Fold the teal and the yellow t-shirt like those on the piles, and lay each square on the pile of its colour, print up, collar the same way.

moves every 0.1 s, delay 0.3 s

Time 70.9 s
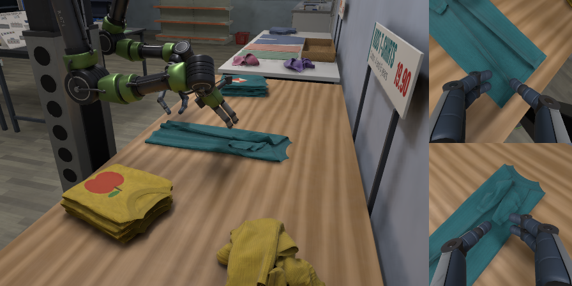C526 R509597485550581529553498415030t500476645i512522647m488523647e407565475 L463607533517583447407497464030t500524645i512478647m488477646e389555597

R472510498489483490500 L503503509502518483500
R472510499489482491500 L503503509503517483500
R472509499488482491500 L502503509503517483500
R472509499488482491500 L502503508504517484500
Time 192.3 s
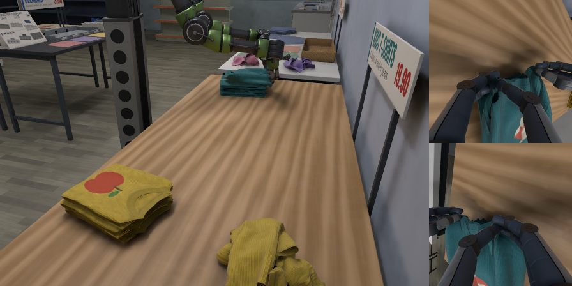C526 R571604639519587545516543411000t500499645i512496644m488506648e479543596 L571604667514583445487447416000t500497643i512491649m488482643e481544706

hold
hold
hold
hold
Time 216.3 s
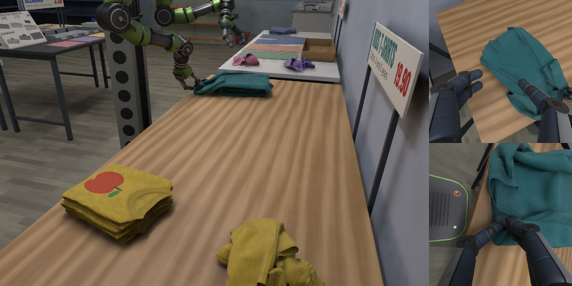C526 R475617636548580537583446510000t500498643i512498644m488508647e406528564 L530569679542584466432505427061t500540646i512461647m488462647e436539703

L534499496495480513500
L534499496496480513500
L534499496497480513500
L533499496497481513500
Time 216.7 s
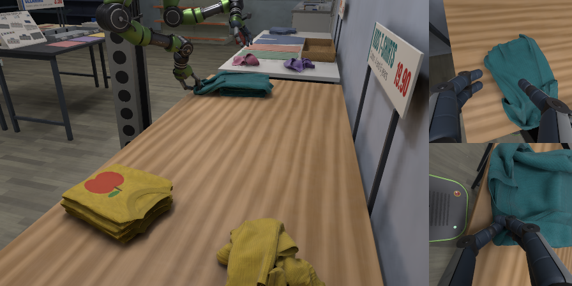C526 R475617636548580537583446510000t500498643i512498644m488508647e406528564 L541569678537588469450490414061t500540646i512461647m488462647e447539704

L528499496498483511500
L522499497498487509500
L512499498499492505500
L505499499
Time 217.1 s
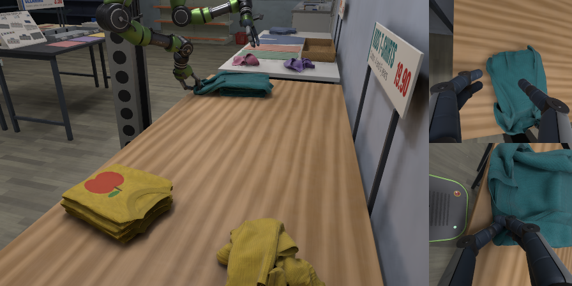C526 R475617636548580537583446510000t500498643i512498644m488508647e406528564 L552569677529592473473481406061t500540646i512461647m488462647e457538705

hold
hold
hold
hold
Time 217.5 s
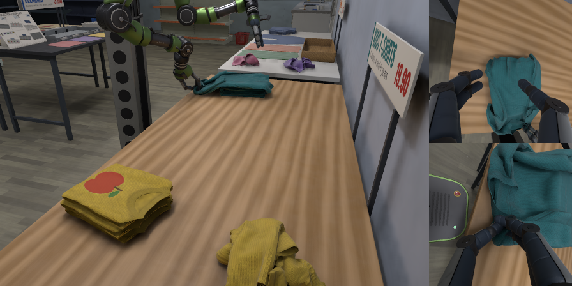C526 R475617636548580537583446510000t500498643i512498644m488508647e406528564 L557569676526593474483478404061t500540646i512461647m488462647e461538705

hold
L500499501
hold
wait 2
L499500501
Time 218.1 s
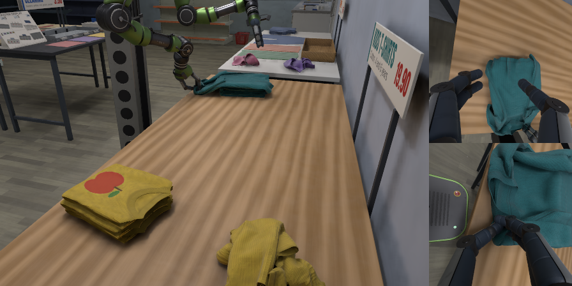C526 R475617636548580537583446510000t500498643i512498644m488508647e406528564 L557569677526593474483478404061t500540646i512461647m488462647e461538705

R499499500 L499502501
Re498505498 L499507500e500507500
Re497510496 L499512500e500513500
Re496516495 L499518500e501519500
Re495518495 L499520500e501522500
Re495519495 L499521500e501523500
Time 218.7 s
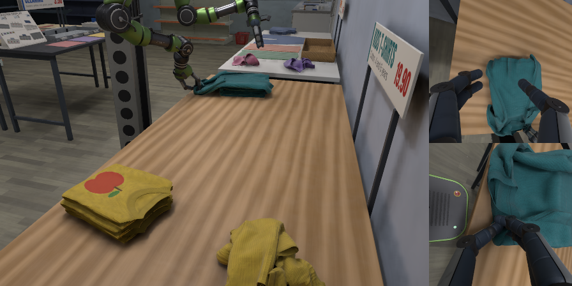C526 R475617636548580537583446510000t500498643i512498644m488508647e405529563 L557571677526593474483478404061t500540646i512461647m488462647e461539705

Re496518496 L499520500e500522500
R500500500e497516496 L499518500e500519500
R499501500e498512497 L499513500e500514500
R499501500 L499508500
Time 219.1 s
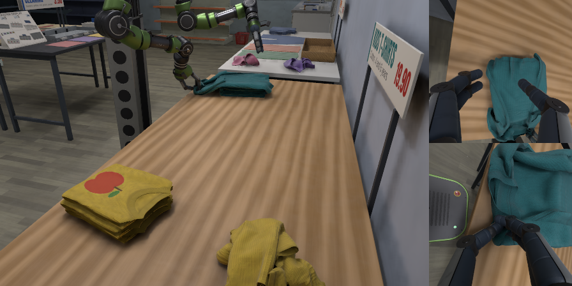C526 R475617636548580537583446510000t500498643i512498644m488508647e404535562 L557578677526593474483478404061t500540646i512461647m488462647e461546705

hold
hold
hold
L501504504497499501500t500503500i500497500m500496500
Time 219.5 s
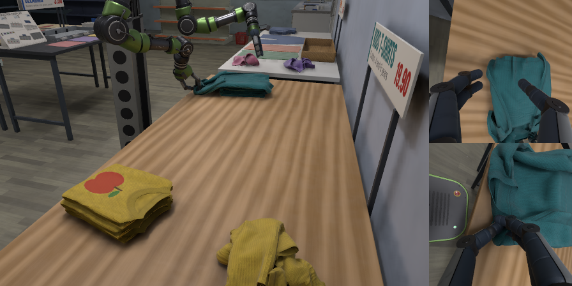C526 R475617636548580537583446510000t500498643i512498644m488508647e403538561 L557581677526593474483478404061t500540646i512461647m488462647e461550705

L503508507494498502500t500507500i500493500m500493500
L507515513489497502500
L509520516484497502500
L510524518481496502500m500498500
L510525517480496503500
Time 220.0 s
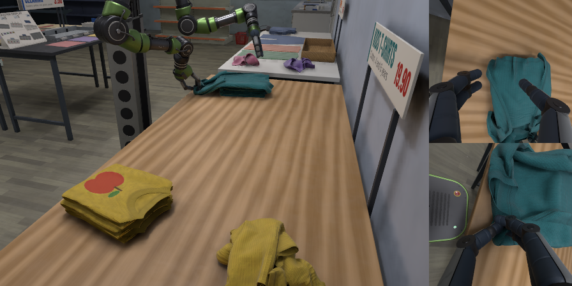C526 R475617636548580537583446510000t500498643i512498644m488508647e403538561 L558583678525592471484475405069t500544646i512457647m488458647e462550706

L509527514480496503500
L508528511480496503500
L507530508480496502500
L506530507481496502500
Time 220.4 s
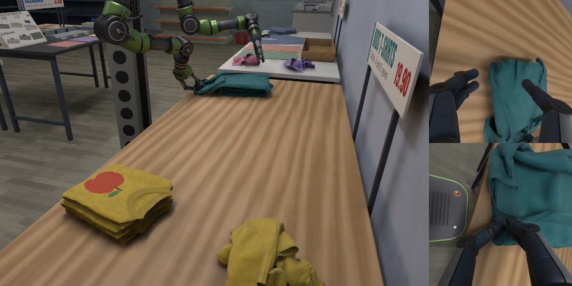C526 R475617636548580537583446510000t500498643i512498644m488508647e403538561 L561591683524585454489455411074t500546646i512455647m488455647e466549709

L504527505484496502500
L502522503487497501500
L501513501
L500506501496499500500
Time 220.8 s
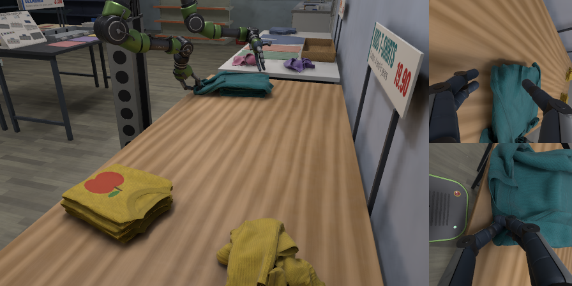C526 R475617636548580537583446510000t500498643i512498644m488508647e403538561 L564600685524573436494436424074t500546646i512455647m488455647e472546712

L499501500
hold
hold
hold
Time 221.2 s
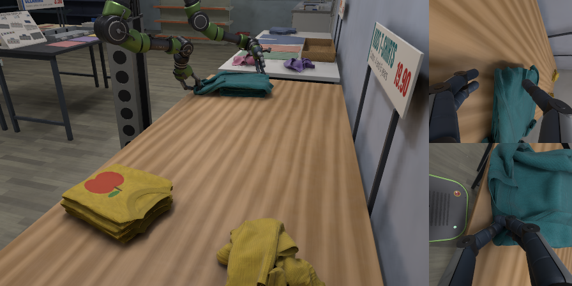C526 R475617636548580537583446510000t500498643i512498644m488508647e403538561 L564605686525567430496429430074t500546646i512455647m488455647e475545714

hold
hold
L499499499
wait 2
L500502498498499500500
L501504495495499501500
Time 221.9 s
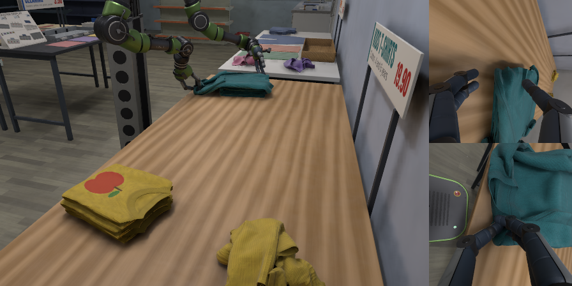C526 R475617636548580537583446510000t500498643i512498644m488508647e403538561 L564605685525567430496429430074t500546646i512455647m488455647e475545714

L503508491491499501500
L504511488489499502500
L503512485490499502500
L502512482492499502500
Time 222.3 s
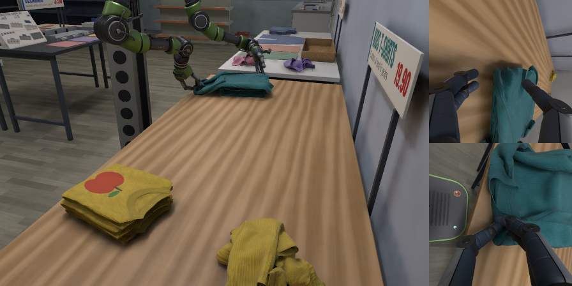C526 R475617636548580537583446510000t500498643i512498644m488508647e403538561 L565606684525564428497426433074t500546646i512455647m488455647e477544714

L500510480
L498509478
L497505478
L497503478
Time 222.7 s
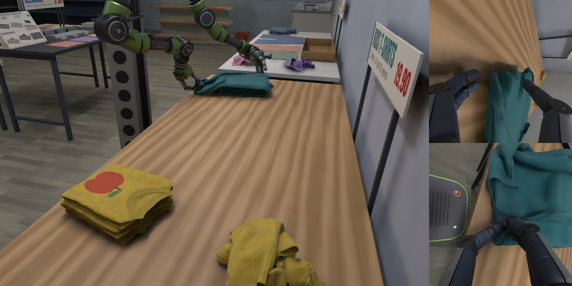C526 R475617636548580537583446510000t500498643i512498644m488508647e403538561 L566610678524557422499419441074t500546646i512455647m488455647e485541715

L497500481
L498499485
L499498490
hold
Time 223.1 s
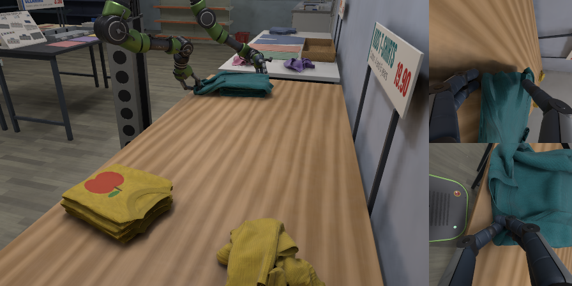C526 R475617636548580537583446510000t500498643i512498644m488508647e403538561 L565612671524557422499419441074t500546646i512455647m488455647e485542712

hold
hold
hold
hold
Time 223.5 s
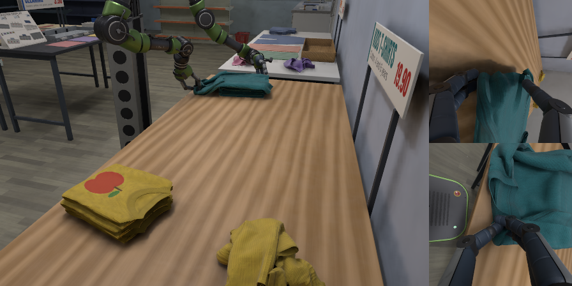C526 R475617636548580537583446510000t500498643i512498644m488508647e403538561 L565611669525557422499419441075t500546646i512455647m488454647e484542711

L500499503t500496500i500505500
L501498505m500501500
L501496506t500496500i500505500m500500499
L500494506t500496500i500505500m500499500
L500492505t500496499i500505500m500499500
L499491505t500495500i500505500
L499492504t500495500i500505500
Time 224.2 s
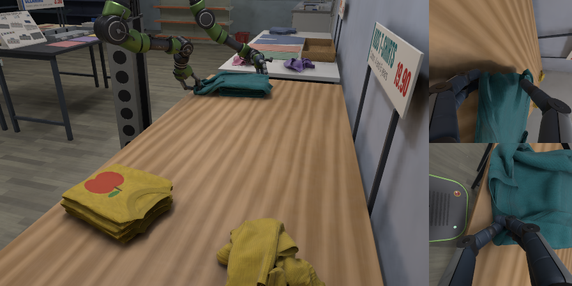C526 R475617636548580537583446510000t500498643i512498644m488508647e403538561 L566611670525557422499419441068t500542646i512460647m488454646e484542712

L499492505t500495500i500505500
L499494505t500495500i500505500
L499495506t500495500i500505500
L499496505t500495500i500505500
